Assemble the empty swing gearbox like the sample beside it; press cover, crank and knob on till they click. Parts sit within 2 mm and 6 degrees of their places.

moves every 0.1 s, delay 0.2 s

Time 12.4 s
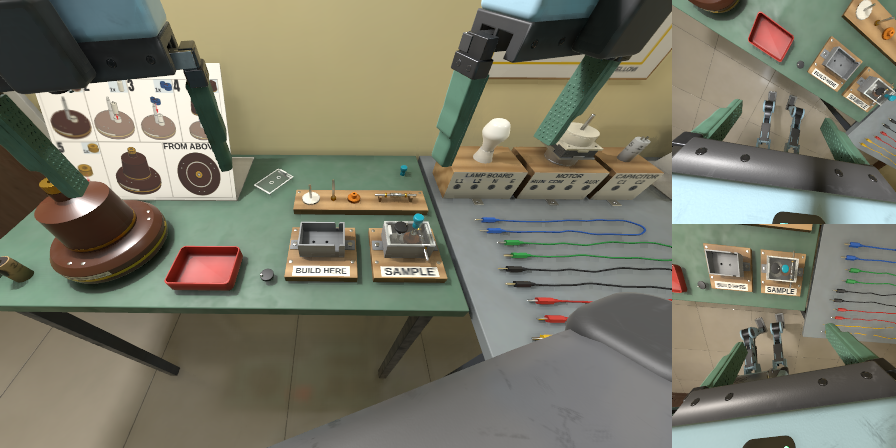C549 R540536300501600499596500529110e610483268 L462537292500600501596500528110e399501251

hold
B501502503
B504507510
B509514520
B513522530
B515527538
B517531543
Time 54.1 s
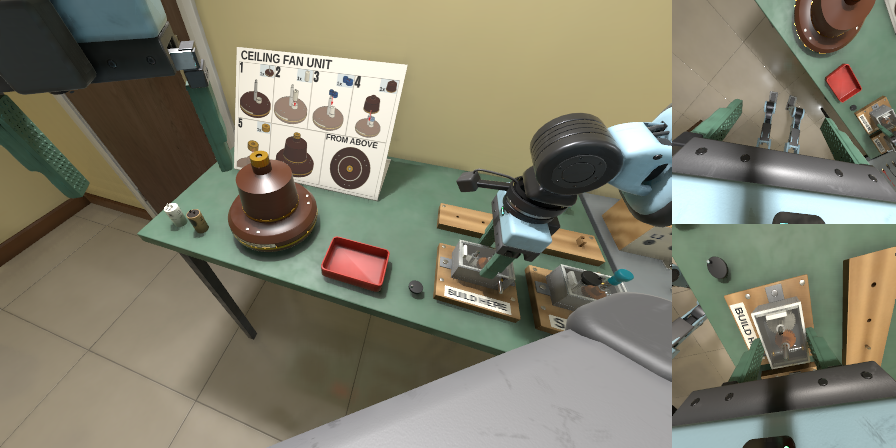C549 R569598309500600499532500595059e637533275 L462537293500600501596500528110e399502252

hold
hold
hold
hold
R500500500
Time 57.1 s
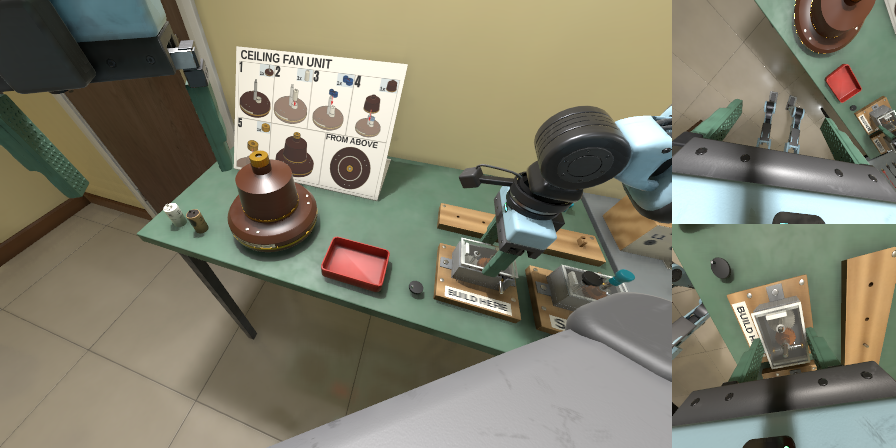C549 R569596308500600499532500595059e637533274 L462537292500600501596500528110e399501251

R500505500
R500507500
R500509500
R500511500
R500513500
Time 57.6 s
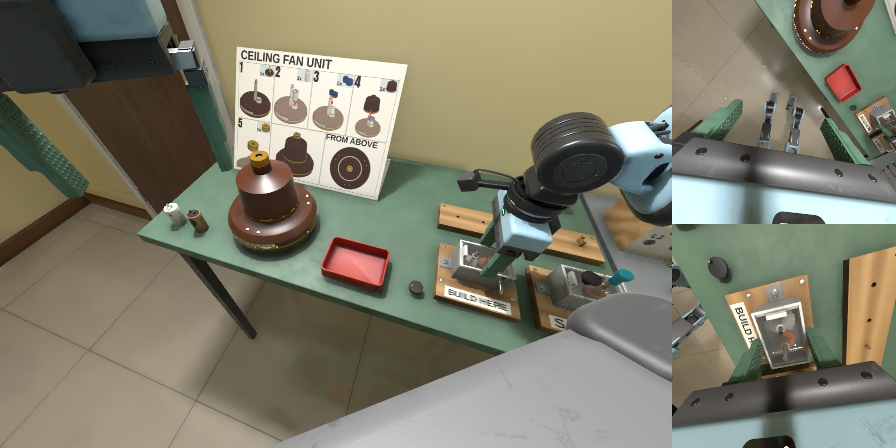C549 R569598309501600500532500595059e637533274 L462537293500600501596500528110e399502251

R500514500
R500501501
hold
hold
hold
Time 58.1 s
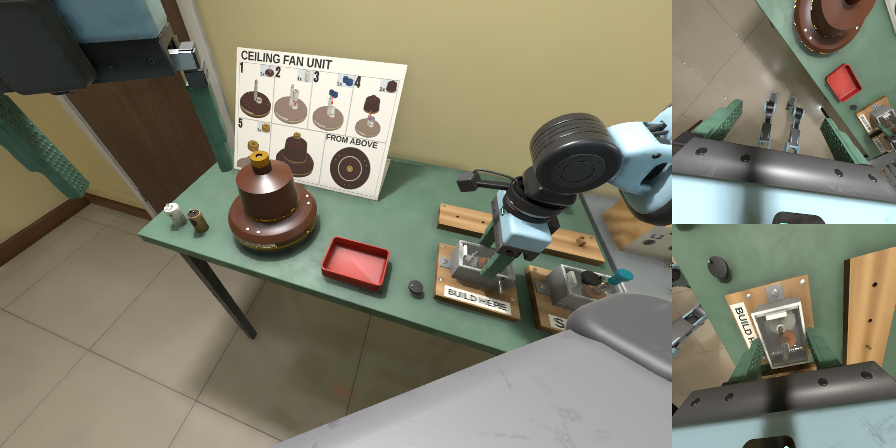C549 R569598308500600499532500595059e637533274 L462537292500600500596500528110e399501251

hold
hold
R500499500
R500498500
hold
hold
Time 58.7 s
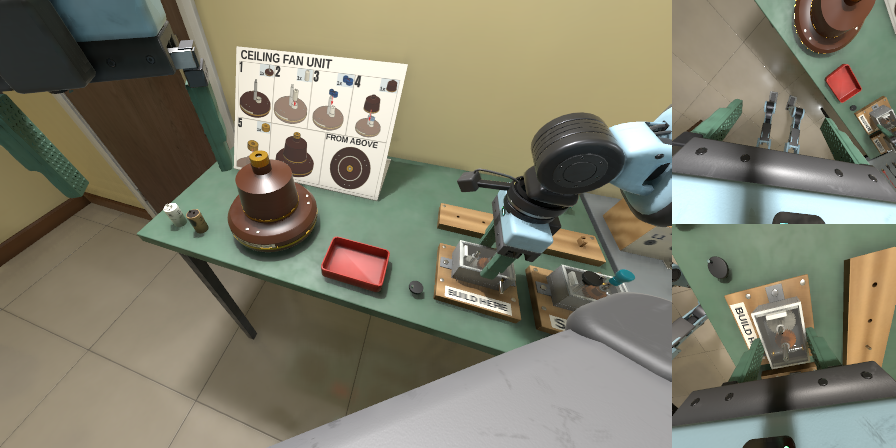C549 R569598308500600499532500595059e637533274 L462537292500600501596500528110e399501251

R500500500
hold
hold
hold
R500500500500500500513
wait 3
R500499499
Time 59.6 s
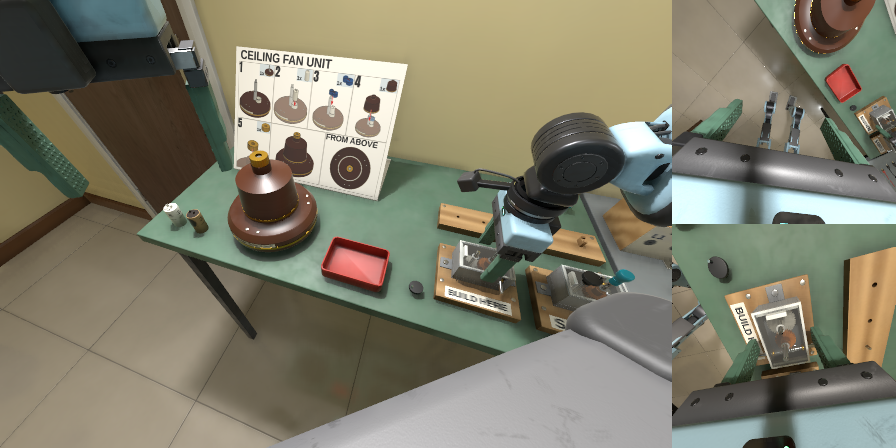C549 R569598308500600499532500595072e637533274 L462537292500600501596500528110e399501251

R499490499500504500500
R498479500500510500500
R493477499500520500500
R487480497500532500472
R482485495500537500500
R479491495500538500500
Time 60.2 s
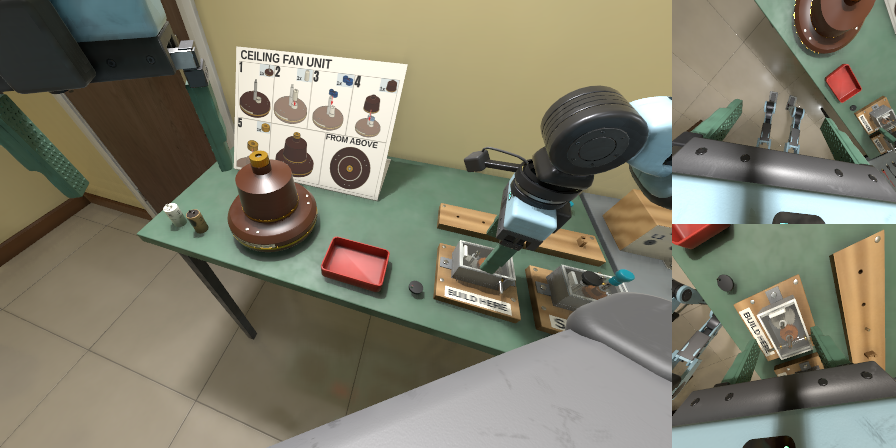C549 R565588307500600500560500580068e635528275 L462537292500600501596500528110e399501251

R477496494500539500500e485482515
R476499494500539501500e482485516
R476503494500538501500
R477506494500538501500
R478509494500538501500
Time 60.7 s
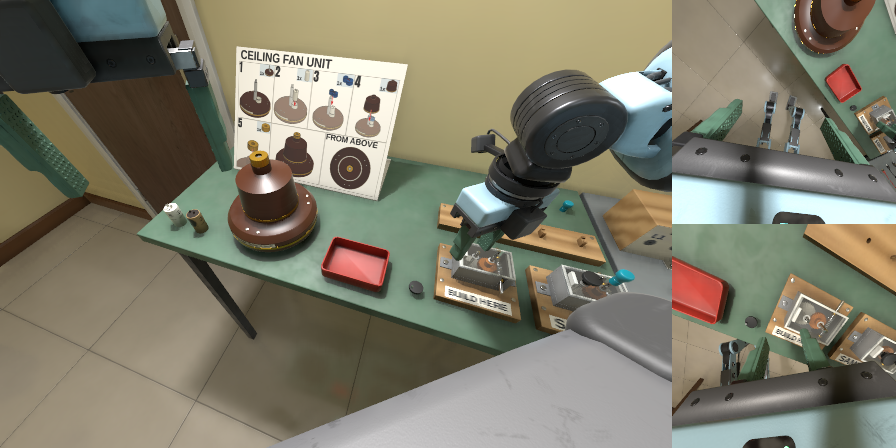C549 R553587304501600500598499519044e626518284 L462537293500600501596500528110e399501251

R479511494500539500500
R481514495499539500500e478492516
R483517496500538501500e480498515
R486520497500538501500
R489521497500538501500
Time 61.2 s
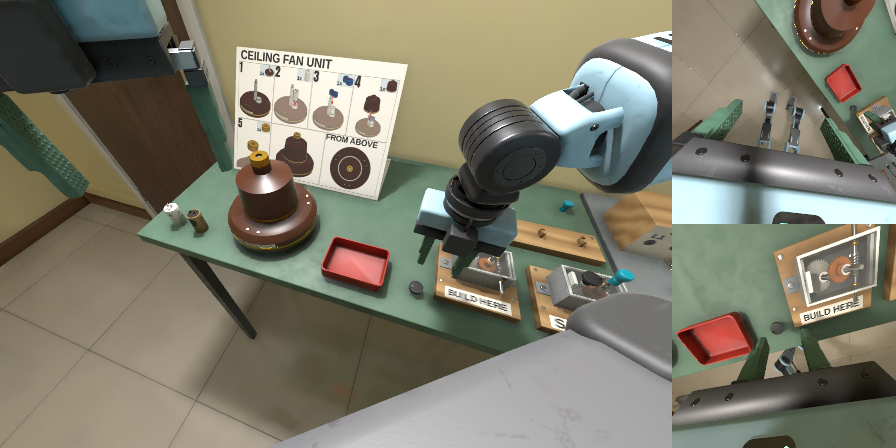C549 R543592302501600499589498454044e616512291 L462537293500600501596500528110e399501251

R493519498500532501500
R497517499500523501500
R499511500500513500500
hold
hold
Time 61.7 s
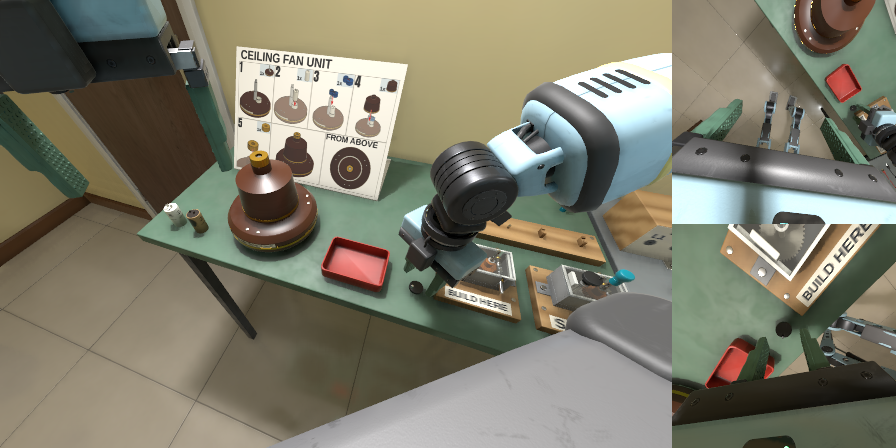C549 R539603300500600499549499413044e607512297 L462537292500600501596500528110e399501251

R500508500500500501500
R501516500
R501517500
R500512501
R500506500
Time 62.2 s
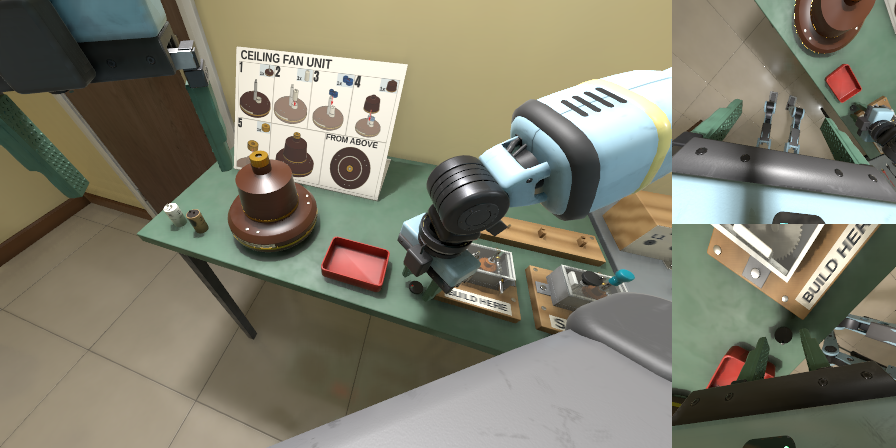C549 R539608300500600499548499412044e606514299 L462537292500600501596500528110e399501251

hold
hold
R500500500500500500460
R500500500500500500460
R500500500500500500460
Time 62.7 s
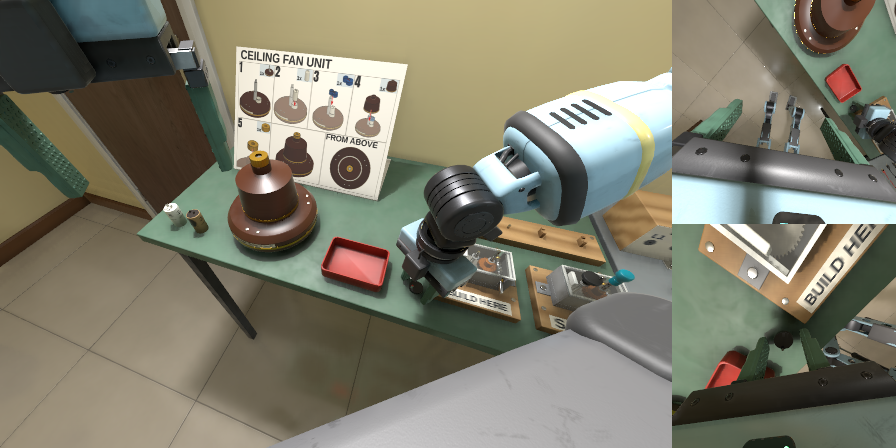C549 R539610300500600499549499413040e605515300 L462537293500600501596500528110e399501251

hold
hold
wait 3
R501492501500489500500e505500497
R502484501500477500500e509496493
R503481501500470500500e508495492
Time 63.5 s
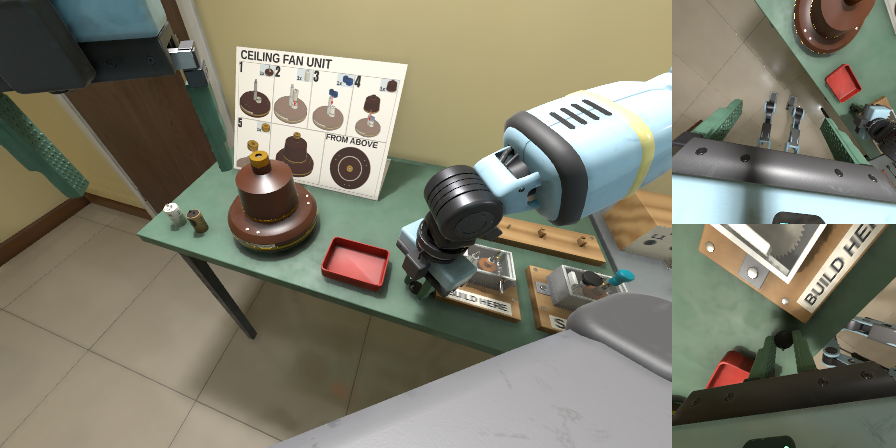C549 R539609301500600499554499416025e606515299 L462537293500600501596500528110e399501251

R504482501501465500500e509495491
R505483502501463500500e511497491
R507483503500462499500e512501492
R509484503500462499500e513501491
R511486504500462500500
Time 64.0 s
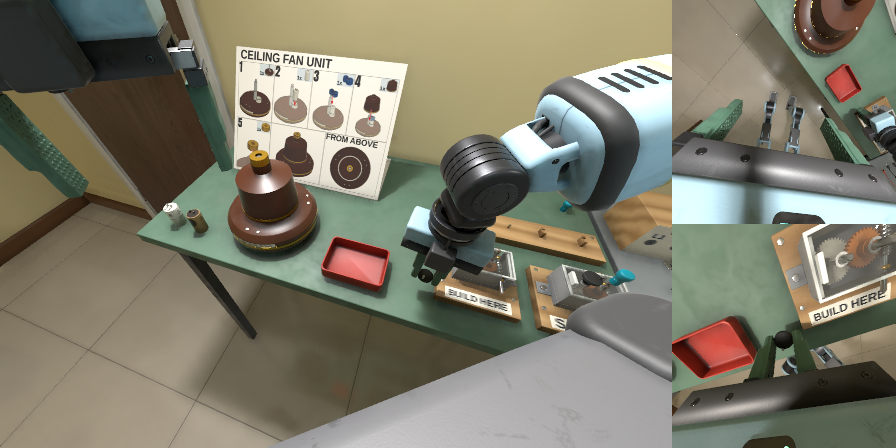C549 R542599302500600499595500467025e612513294 L462537292500600501596500528110e399501251

R512487504500462500500
R513488505500463500500
R514490505500463499500
R515492506501462499500e517509489
R516494506500462500500e517513489
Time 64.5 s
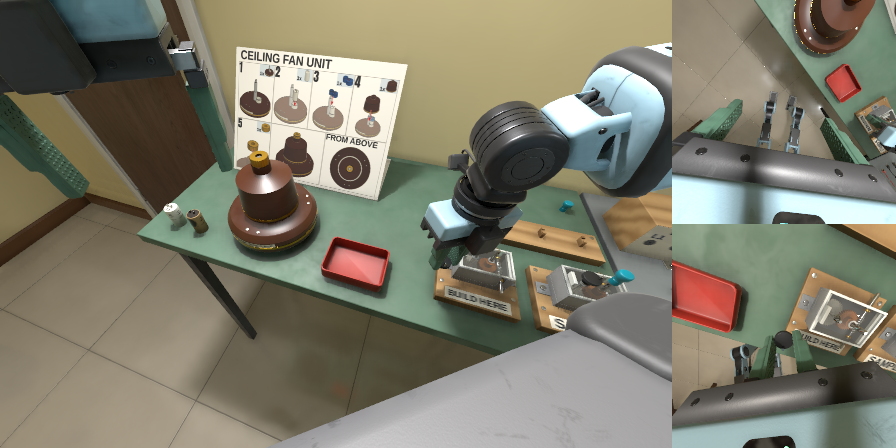C549 R548592304500600499593500538025e621515288 L462537293500600501596500528110e399502251

R517495506500462500500e517513488
R517495506500462499500e515511489
R517497506500462499500
R517499506500462499500
R517500506500463500500
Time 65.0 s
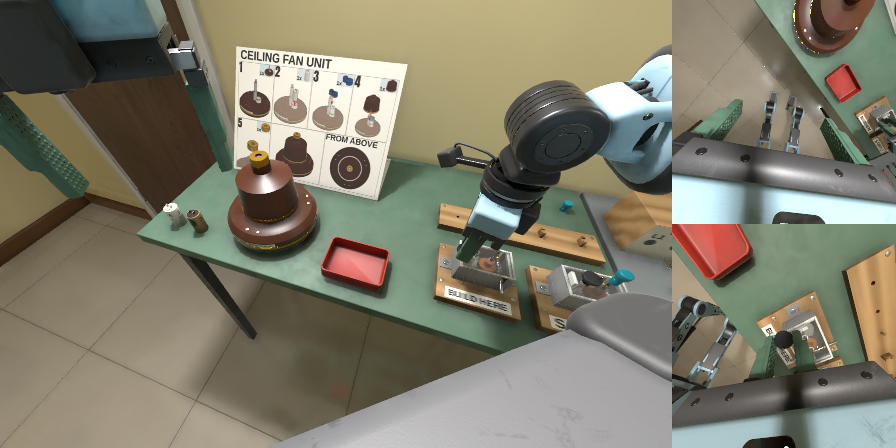C549 R557589307500600499543501590025e629522281 L462537293500600501596500528110e399502251

R515502506500470500500
R513503504500479499500
R507502502500489499500
R502501501501496500500
hold
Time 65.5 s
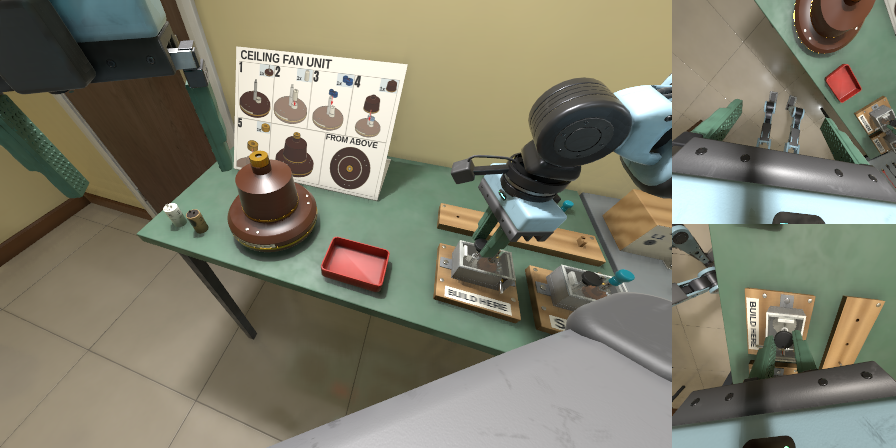C549 R565589310501600499497501600025e634527277 L462537293500600501596500528110e399501251

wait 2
R500501500
R500503500
R500504500
R500505500
R500505500
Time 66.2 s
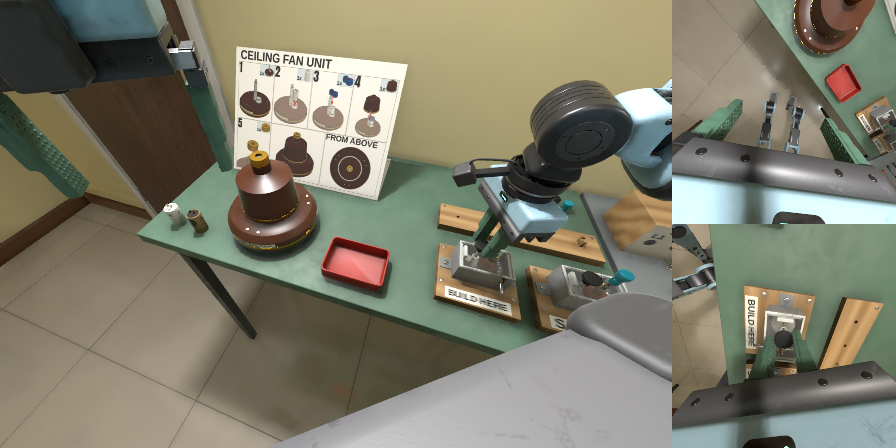C549 R565590310500600499496501600025e634527277 L462537293500600501596500528110e399502251

R500505500
R500505500
R500505500
R500504500
R500505500
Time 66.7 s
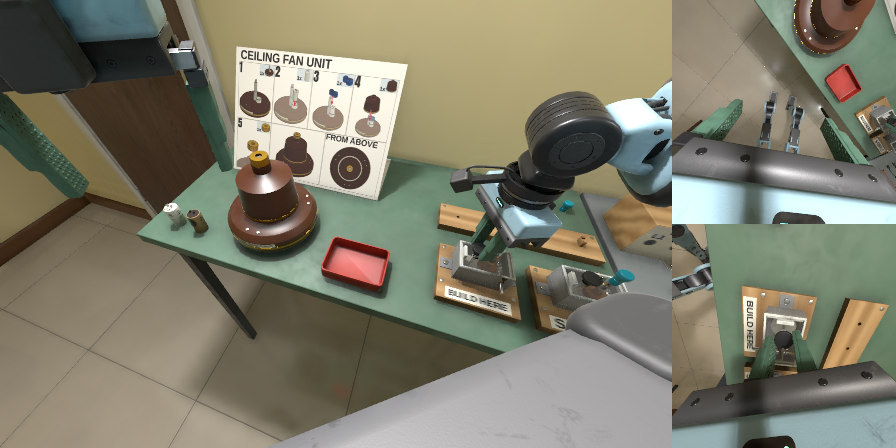C549 R565593310500600500496500600025e634528277 L462537293500600501596500528110e399501251

R500507500
R500509500
R500511500
R501512500
hold
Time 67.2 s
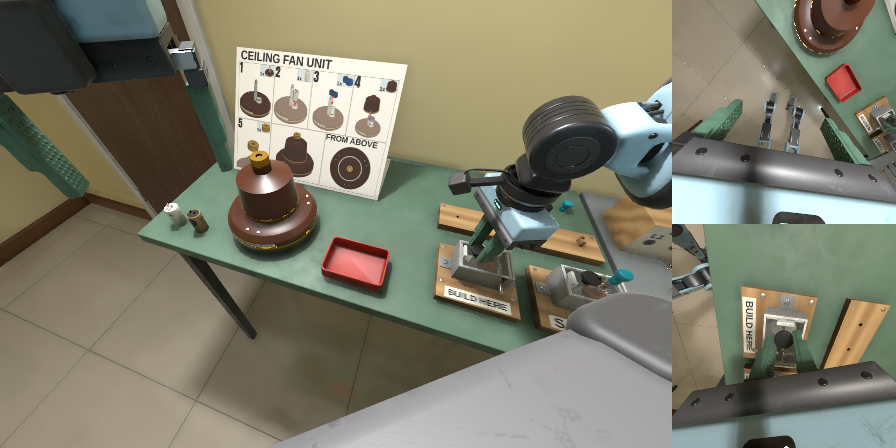C549 R565594310501600500496500600025e634528278 L462537293500600501596500528110e399502251

R500501501
hold
hold
R500501500
hold
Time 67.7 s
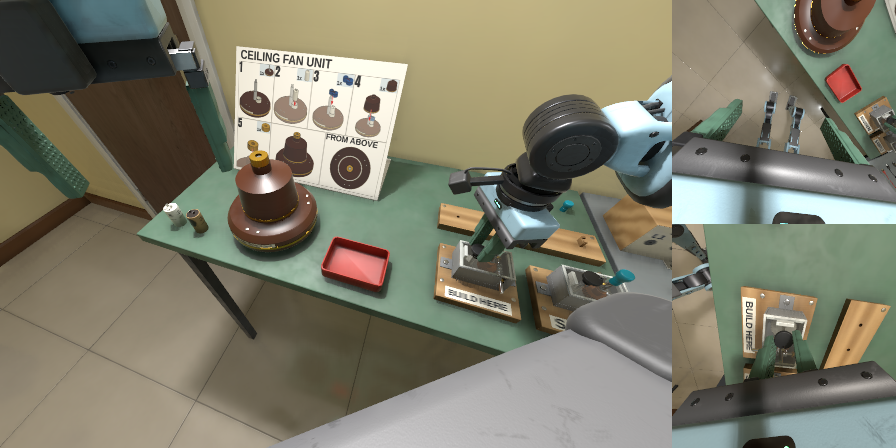C549 R565594310500600499496501600025e633528278 L462537292500600501596500528110e399501251

hold
R500498500
R500495500
R500495500
hold
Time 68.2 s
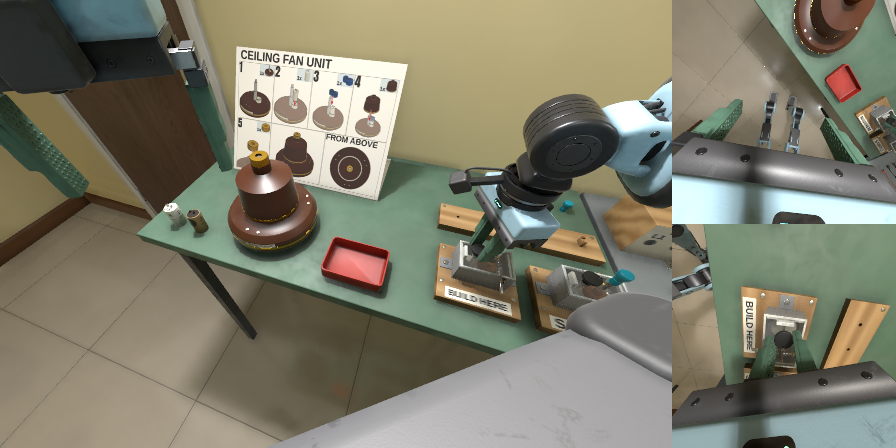C549 R565593310500600499496501600025e634528277 L462537292500600501596500528110e399501251

hold
R500501500
R500503500500500500514
hold
hold
hold
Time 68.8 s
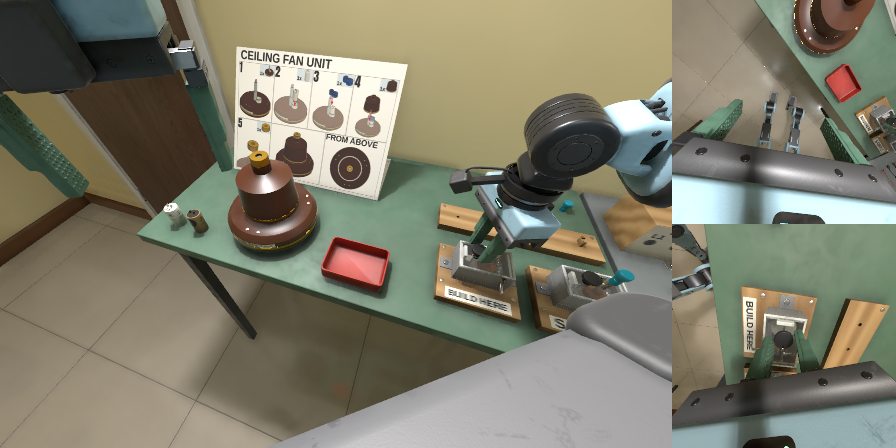C549 R565593310500600499496501600038e634528277 L462537293500600501596500528110e399501251

R500499500
R502488501
R507478503
R521482512500503500500
R536490521500505499500
R544496525499506499500
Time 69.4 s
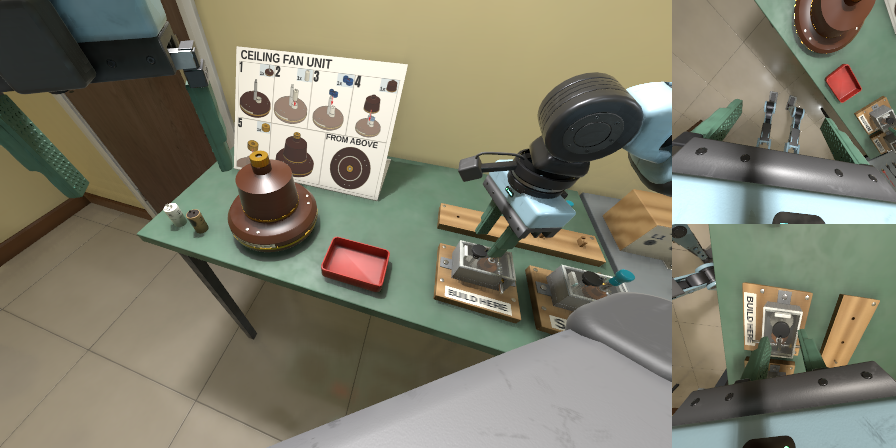C549 R569587312500600500498500600039e636529274 L462537293500600501596500528110e399502251

R545499525499506500500
R545501525500506500500
R545502525501506499500
R545503526500506499500
R545504526500506499500
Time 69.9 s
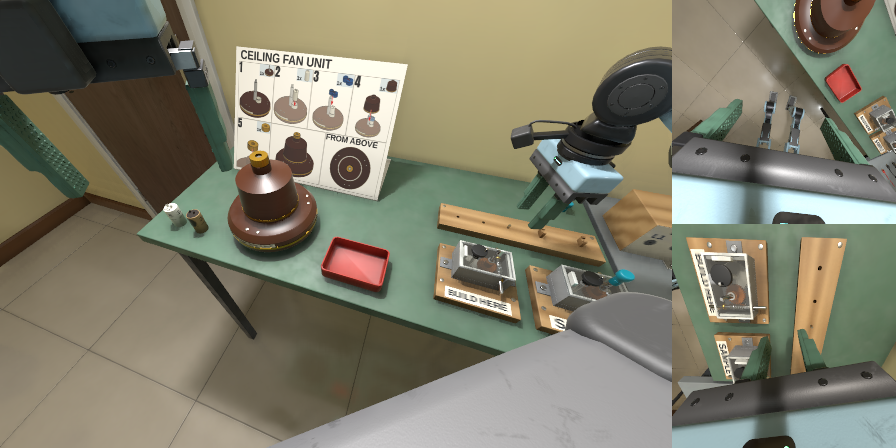C549 R593586326500600499509501600039e641539266 L462537293500600501596500528110e399502251

R544505526500506499500
R544506526501506499500
R544508526501506499500
R544510525500506499500
R543512525500506499500e493491513
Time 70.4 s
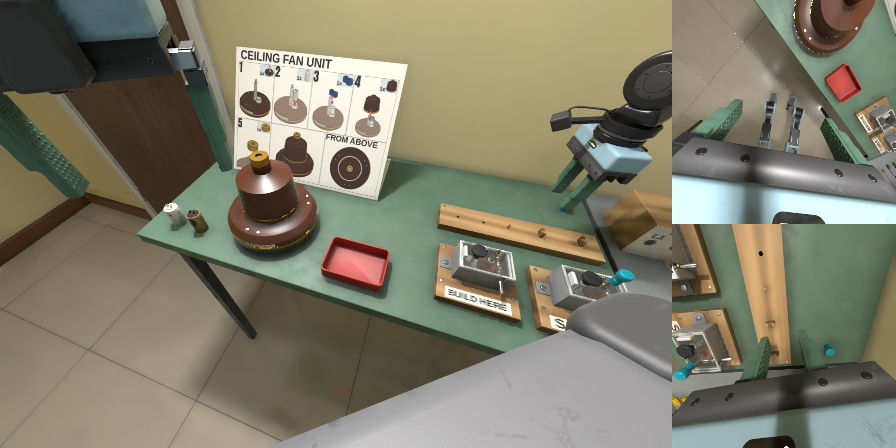C549 R618589340500600499520502598039e641538267 L462537293500600501596500528110e399502251

R542516524501506499500e491492517
R537521522501505499500e489492519
R529523519501505499500e488495519
R518520512e492501513
R508514505501501499500
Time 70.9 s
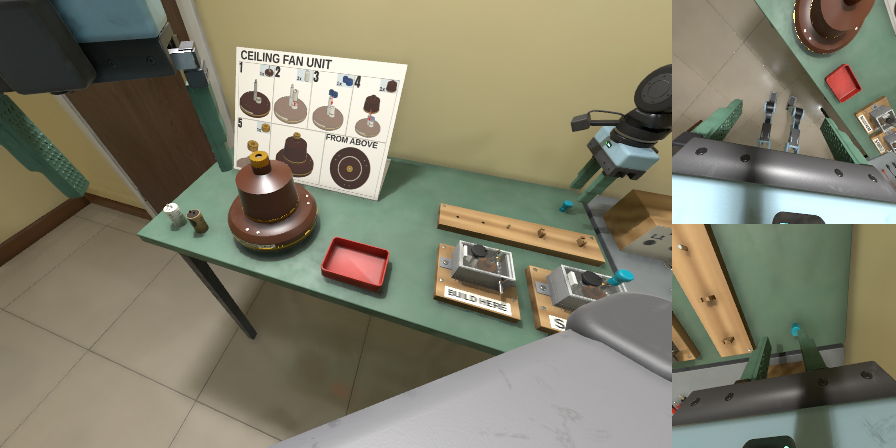C549 R639598352500600498531502595039e635534276 L462537292500600501596500528110e399501251

R502507502
hold
hold
R499508501
R498515501
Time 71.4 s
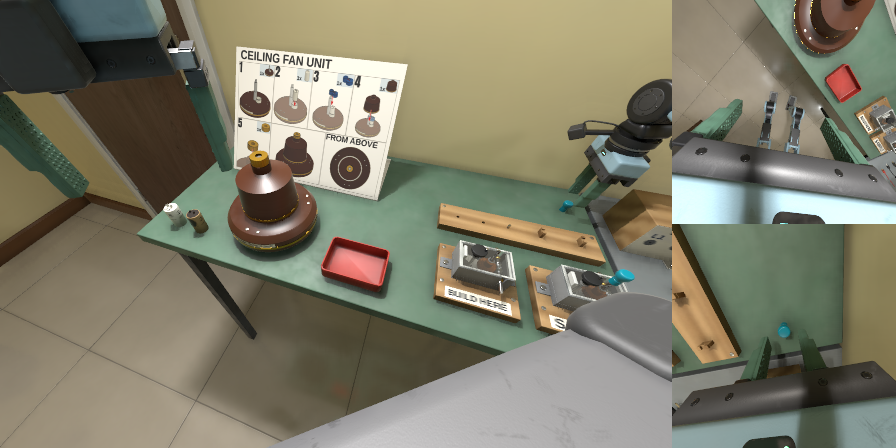C549 R641602353500600499532501595039e635534278 L462537293500600501596500528110e399501251

R498515501
R499511501
hold
hold
R500500500500501500462
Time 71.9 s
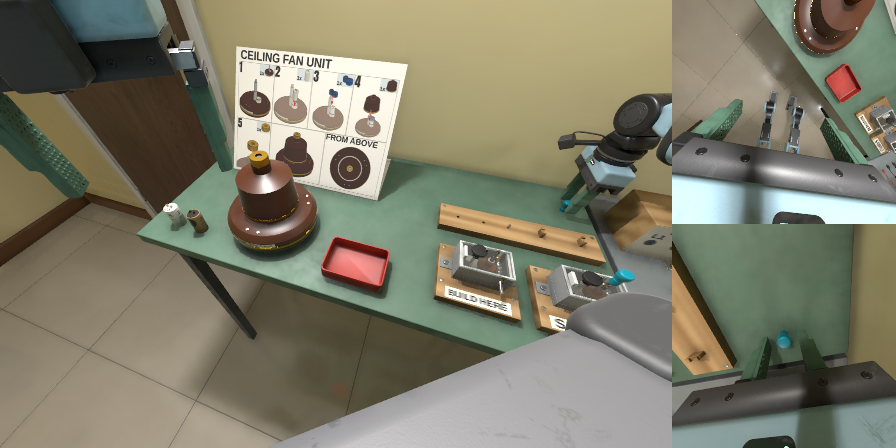C549 R640608353500600499532501595039e634535279 L462537293500600501596500528110e399501251

hold
hold
hold
hold
hold
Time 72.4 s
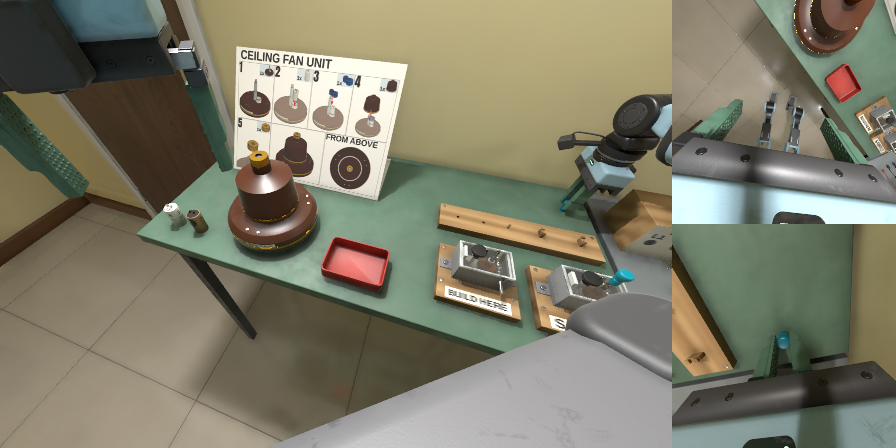C549 R640608353500600499533501595017e634535279 L462537293500600501596500528110e399501251

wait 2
R497487498
R492473494
R481466487
R470467480
R463472475
R460478473
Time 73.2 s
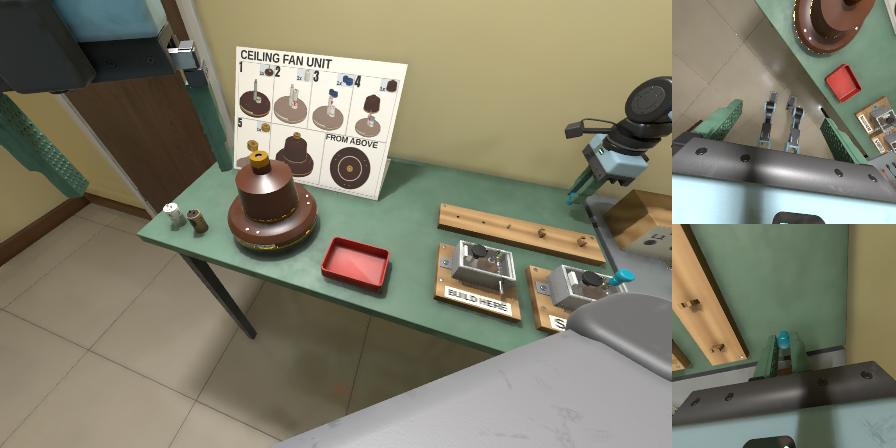C549 R634597350501600500533500595017e638536272 L462537293500600501596500528110e399502251

R458483472
R456487471
R455490470
R455492470
R455494470
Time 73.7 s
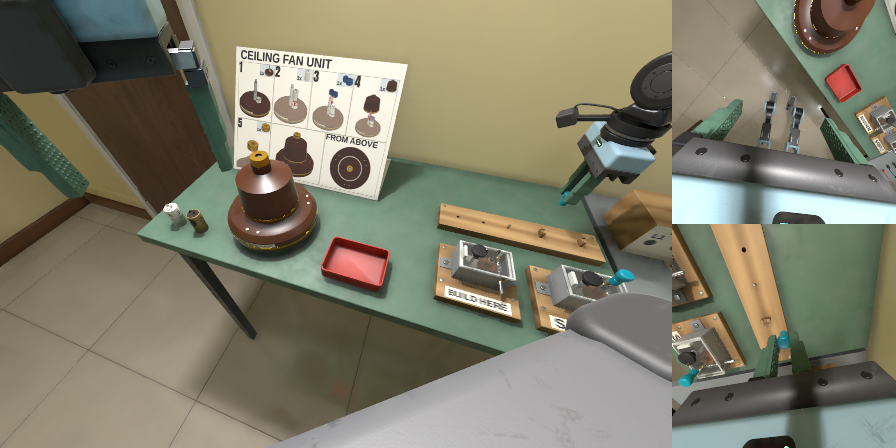C549 R611586334501600500532500595017e642541264 L462537293500600501596500528110e399501251

R455496470
R454498469
R454499470
R456500471
R460501474e491482514
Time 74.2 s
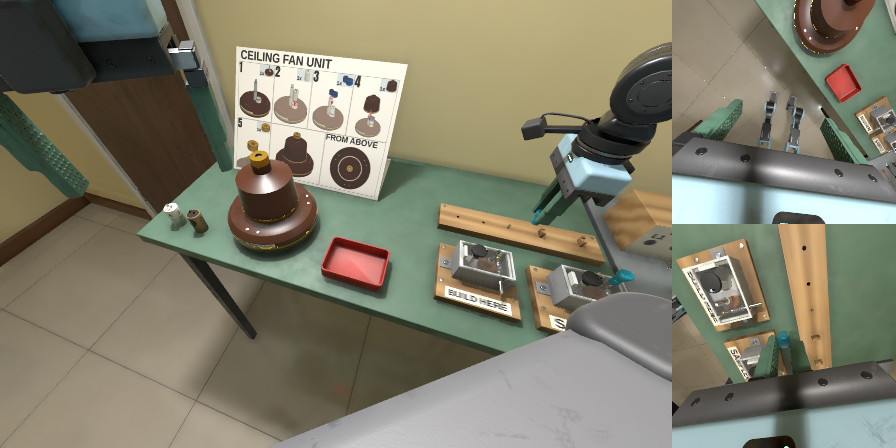C549 R587584318502600500533500595017e641537266 L462537293500600501596500528110e399501251

R471503481e492488512
R483504488
R492503494
R497501498499500500500
hold
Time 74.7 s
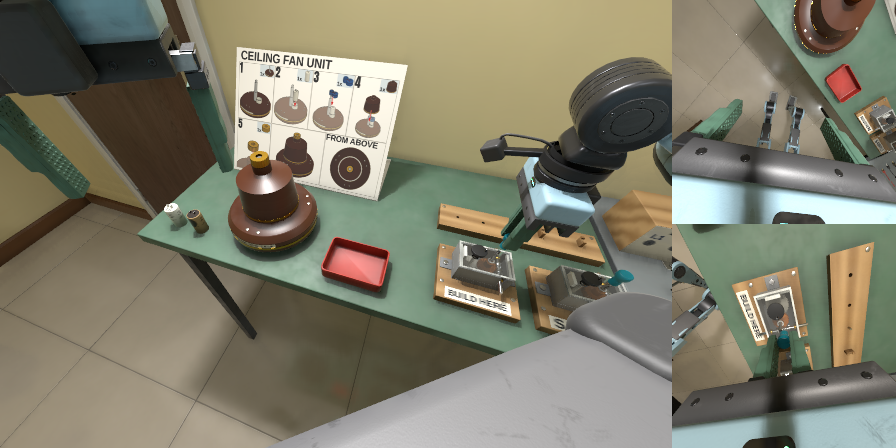C549 R571585308501600499532500595017e638532271 L462537293500600501596500528110e399502251

hold
hold
R500501500
R500503500
R500504500
R500505500
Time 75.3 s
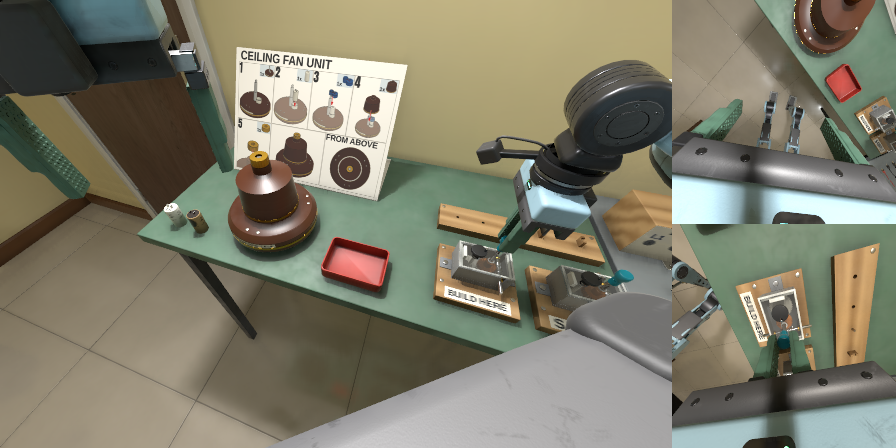C549 R571585308501600498533501595017e638531272 L462537293500600501596500528110e399502251

R500505500
R500505500
R500504500
R500504500
R500505500
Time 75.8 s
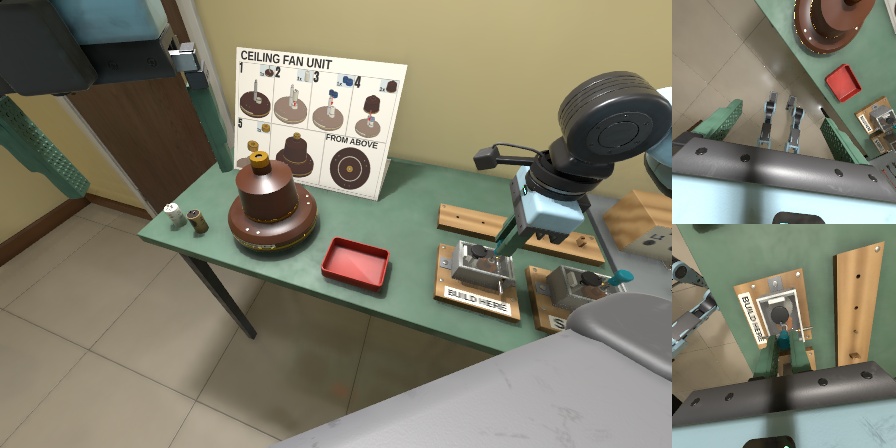C549 R571588308501600498533501595017e638532272 L462537293500600501596500528110e399502251

R500506500
R501508500
R501510500
R501511500
R501513500
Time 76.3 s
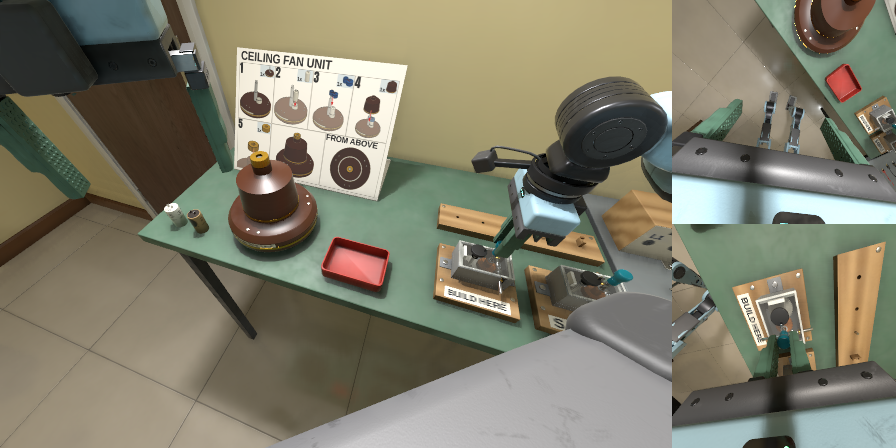C549 R571589308501600499532501595017e638532272 L462537293500600501596500528110e399502251

hold
R501501500
R501501500499500500500
hold
hold
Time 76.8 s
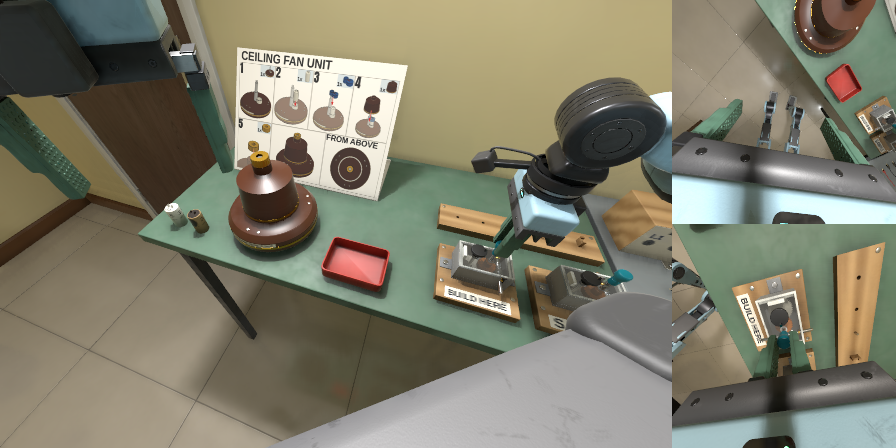C549 R571588308501600499533501595017e638532272 L462537293500600500596500528110e399502251

hold
hold
R501499499
R501497499
hold
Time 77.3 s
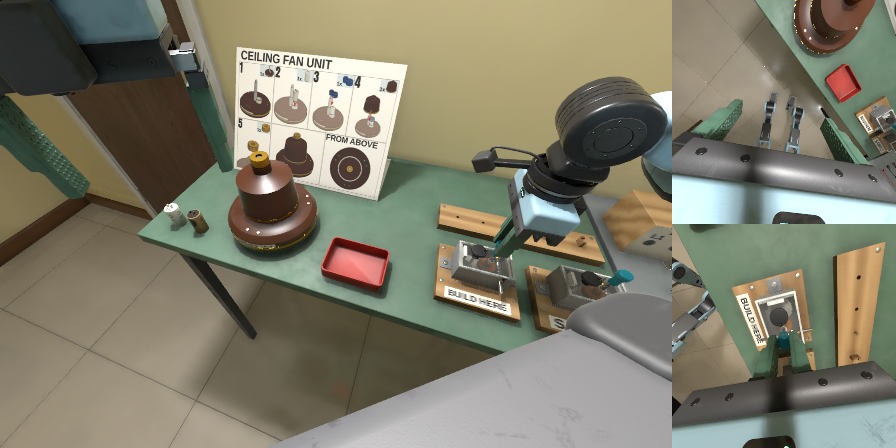C549 R571588308501600499533501595017e638532271 L462537293500600501596500528110e399502251

hold
R500500500500500500500
hold
hold
hold
R500500500500500500517
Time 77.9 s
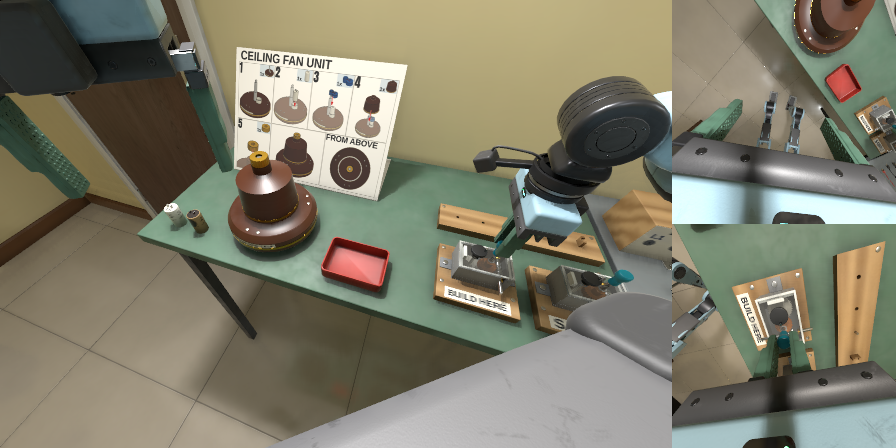C549 R571588308501600499533501595017e638532271 L462537293500600501596500528110e399502251

hold
hold
hold
R500494499
R500481499
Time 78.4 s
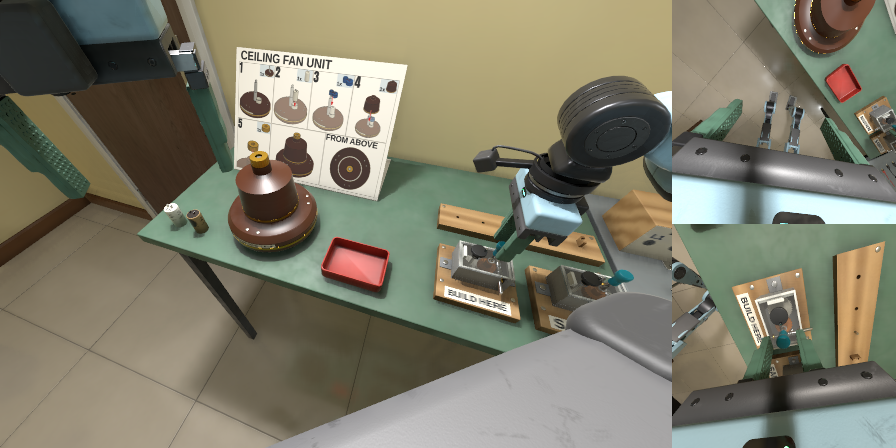C549 R571588308501600499533501595034e638532271 L462537293500600501596500528110e399502251

R505469501
R515462505
R527464508
R538473511
R540482512499500499500
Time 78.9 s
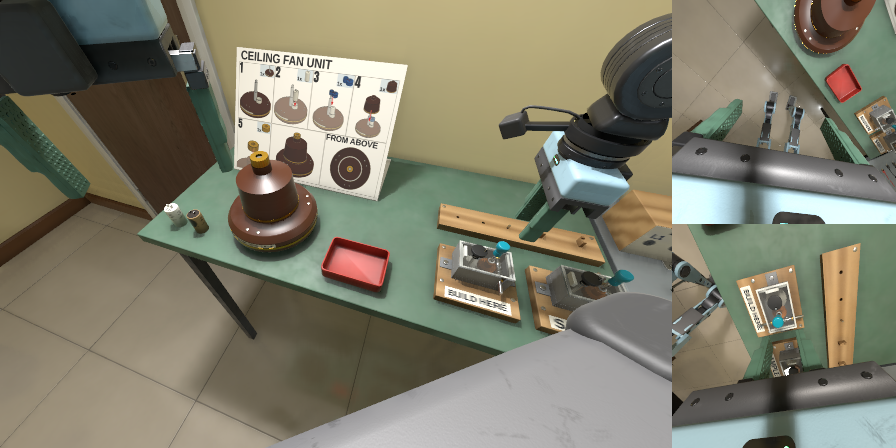C549 R577572310501600499533500595034e640532268 L462537293500600501596500528110e399502251

R534490510
R523496507
R511499504
R503500501
hold
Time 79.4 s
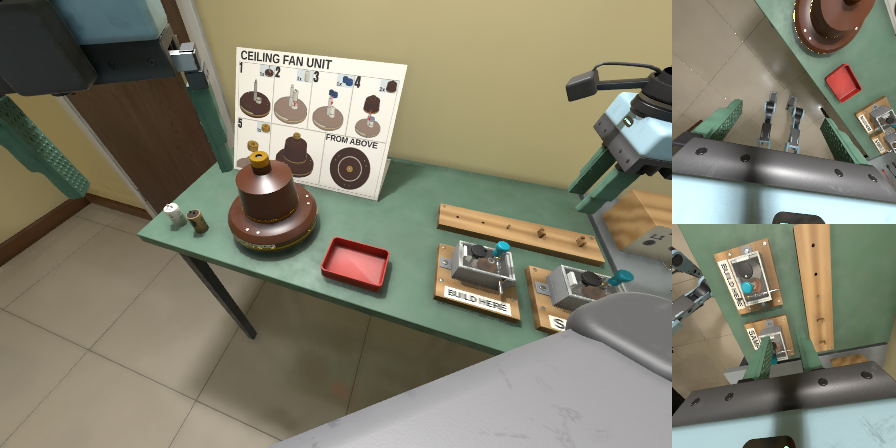C549 R592566314501600498532501595034e642539264 L462537293500600501596500528110e399502251

hold
hold
hold
hold
hold
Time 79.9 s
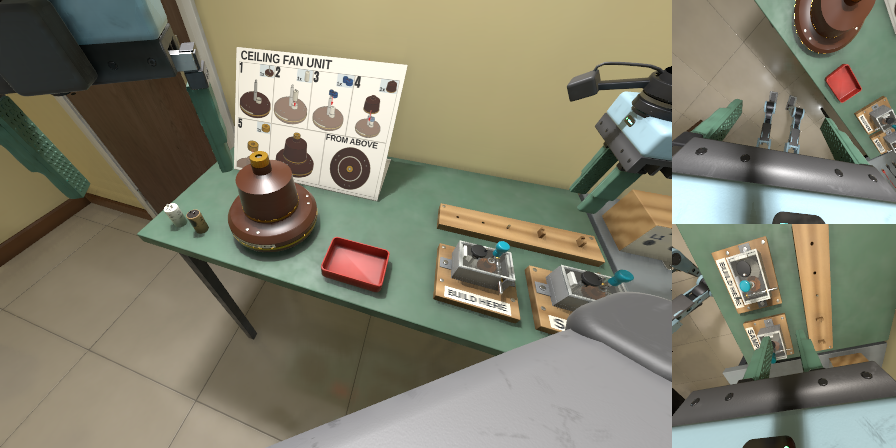C549 R592566314502600498532501595034e642539264 L462537293500600501596500528110e399502251

hold
hold
hold
hold
hold
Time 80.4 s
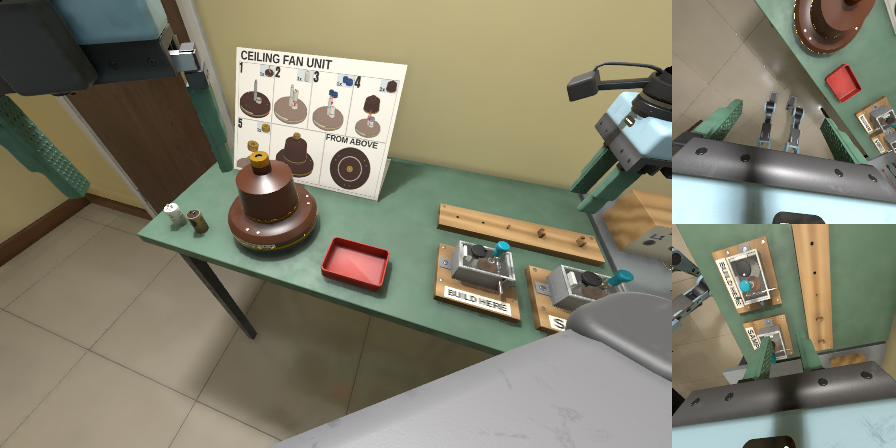C549 R592566314502600498532501595034e642539264 L462537293500600501596500528110e399502251

done
